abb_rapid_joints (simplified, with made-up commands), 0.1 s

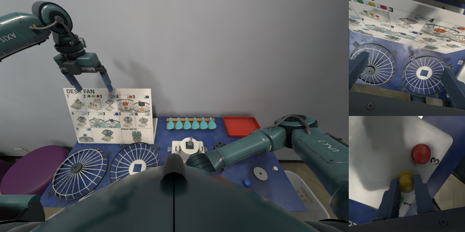R joints 63 27 -109 131 -128 84 -19, 214 -69 850, -1 0 -100, -78 -62 1, 21. L joints 103 54 -90 90 -82 101 -144, 490 309 1126, -1 1 -100, -1 -100 -1, 110. Torso joints 462. Base. Head 0 48. Camera 108 0 1388, 67 0 -74, 0 -100 0
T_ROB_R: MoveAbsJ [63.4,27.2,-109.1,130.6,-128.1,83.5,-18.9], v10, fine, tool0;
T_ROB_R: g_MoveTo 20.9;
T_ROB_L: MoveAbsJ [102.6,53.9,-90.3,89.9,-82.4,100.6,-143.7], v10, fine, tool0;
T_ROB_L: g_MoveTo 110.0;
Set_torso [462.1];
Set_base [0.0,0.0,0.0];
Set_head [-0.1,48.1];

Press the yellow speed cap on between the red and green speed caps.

T_ROB_R: MoveAbsJ [62.8,27.2,-109.7,129.8,-129.0,82.8,-19.2], v40, fine, tool0;
T_ROB_R: g_MoveTo 0.0;
Set_base [0.1,0.1,0.0];
